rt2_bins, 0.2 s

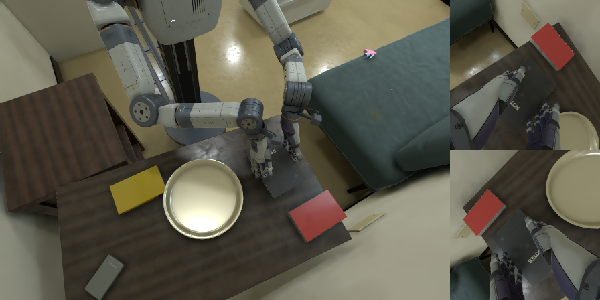R 644 84 112, 22 77 -59, 38 -63 -68, 30, tips 56 104 74, 26 140 101, 3 157 97, -19 149 93, -40 121 88. L 643 74 112, 22 -77 -60, -38 -63 68, 31, tips 56 -104 74, 26 -141 101, 3 -158 96, -18 -149 92, -40 -122 85. Camera 793 -232 790, -34 21 -92, 47 88 3

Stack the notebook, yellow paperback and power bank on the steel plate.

0 126 105 135 128 128 117 184 128 128 128 128 128 128 129 128 128 129 125 131 128 128 128 125 105 135 128 127 118 183 128 128 128 128 128 128 128 131 130 128 129 130 128 128 128
